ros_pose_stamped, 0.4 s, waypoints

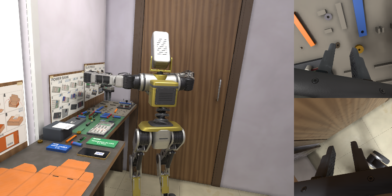R 384 -125 124, 28 -27 -92, -68 -74 1, 31. L 440 344 91, 0 0 -100, 78 63 0, 29. Base. Camera -1261 397 515, 95 -23 -23, -22 -97 7
right_pose: {position: {x: 0.3838, y: -0.1247, z: 0.1243}, orientation: {x: 0.914, y: -0.355, z: 0.182, w: 0.075}}
right_gripper: {position: 0.0308}
left_pose: {position: {x: 0.4398, y: 0.3436, z: 0.0911}, orientation: {x: 0.431, y: 0.902, z: -0.001, w: 0.001}}
left_gripper: {position: 0.0289}
base: {forward: 0.0000, left: 0.0000, turn_left: 0.000}

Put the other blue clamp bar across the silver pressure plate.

left_pose: {position: {x: 0.4143, y: 0.4103, z: 0.0906}, orientation: {x: 0.200, y: 0.980, z: -0.001, w: 0.000}}
